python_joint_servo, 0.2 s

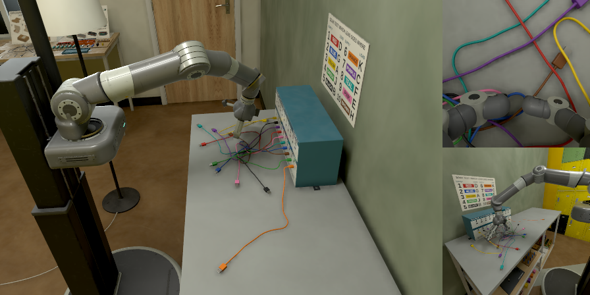R joints -3 72 45 71 164 -72 173, 592 344 58, -23 11 -97, 28 96 4, 12, tips 0 -19 158, 30 125 156, 0 16 160, -30 125 157. Torso joints 890. Base. Camera 510 -1015 893, 0 83 -55, 100 -4 -5
arm.servo_j([-0.052, 1.262, 0.783, 1.237, 2.864, -1.254, 3.013])
arm.gripper.move(0.012)
arm.move_thumb(0.000, -0.019, 0.158)
arm.move_index(0.030, 0.125, 0.156)
arm.move_middle(0.000, 0.016, 0.160)
arm.move_ring(-0.030, 0.125, 0.157)
torso.move(0.890)
base.move(0.000, 0.000, 0.000)

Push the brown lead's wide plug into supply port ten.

arm.servo_j([-0.047, 1.261, 0.786, 1.242, 2.863, -1.249, 3.008])
arm.move_middle(0.000, 0.017, 0.160)
